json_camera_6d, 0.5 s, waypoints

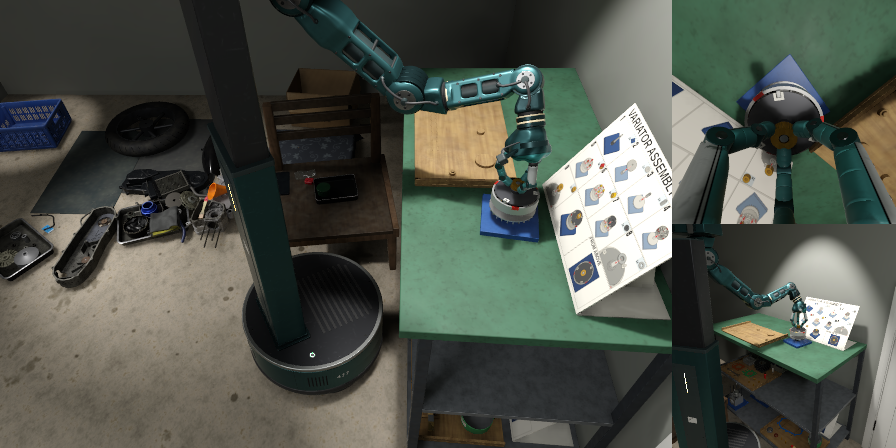R 439 -100 1218, 6 69 72, -13 -71 69, 24, tips 0 -20 151, 18 10 151, -18 10 151. Base. Camera 964, -6 -69 -72
{"arm": {"position": [0.439, -0.100, 1.218], "rotation": [-0.990, 0.132, -0.045, -0.127, -0.710, 0.693], "gripper": 0.024, "thumb": [0.000, -0.020, 0.151], "index": [0.018, 0.010, 0.151], "middle": [-0.018, 0.010, 0.151]}, "base": [0.000, 0.000, 0.000]}

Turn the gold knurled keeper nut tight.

{"arm": {"position": [0.438, -0.100, 1.217], "rotation": [-0.998, 0.058, 0.028, -0.022, -0.720, 0.693], "gripper": 0.010, "thumb": [0.000, 0.004, 0.137], "index": [-0.011, -0.008, 0.130], "middle": [0.012, -0.009, 0.129]}, "base": [0.000, 0.000, -0.001]}
